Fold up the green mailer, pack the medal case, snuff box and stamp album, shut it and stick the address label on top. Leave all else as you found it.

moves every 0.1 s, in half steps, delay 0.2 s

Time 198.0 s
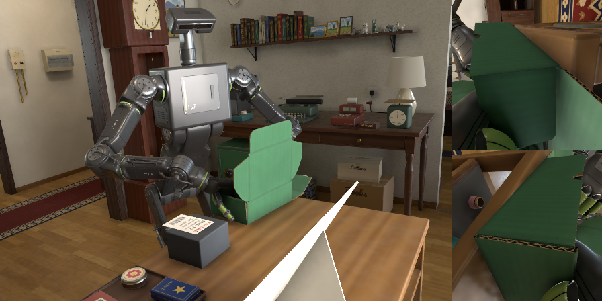C514 R506616509549568446570505571022t510510624i520547621m506548619r486547615l474550605e398577542 L543615546549561438579500562000t516460623i521448625m505450624r487453621l473452609e569585659

R496542498
hold
R497542497
R497544497
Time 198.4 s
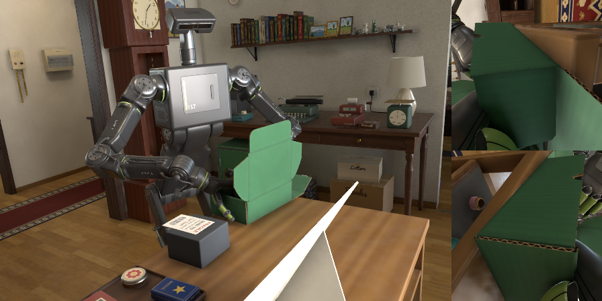C514 R506617509549569447570505571022t510510624i519546621m506547618r488546615l475551605e398577542 L543615546549561438579500562000t516460623i521448625m505450624r487452621l473452609e569585658

hold
hold
hold
hold
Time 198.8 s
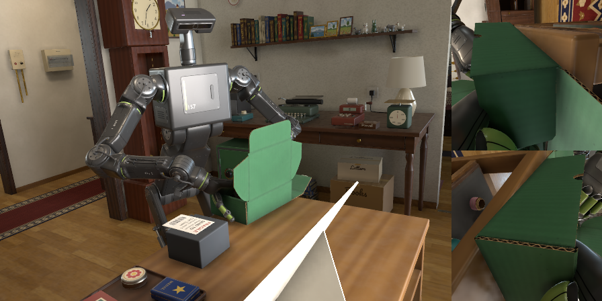C514 R506617509548570447570505571022t510510624i519546621m506547618r488546615l475551605e398577542 L543615546549561438579500562000t516460623i521448625m505450624r487452621l473452609e569585658

hold
hold
hold
hold
